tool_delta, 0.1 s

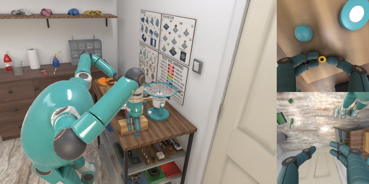R -1 490 631, 1 100 0, -29 0 96, 36, tips 0 -27 145, 12 26 147, -12 26 146. L -148 814 1420, -1 100 0, 100 1 -7, 18, tips 0 18 129, 12 -18 130, -12 -17 130. Base. Camera 821, 1 44 90, 100 -3 0

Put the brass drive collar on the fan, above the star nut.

R500500500t500500500i500500499m500500500 L500500501500500500495t500498500i500505500m500505500 B500500500
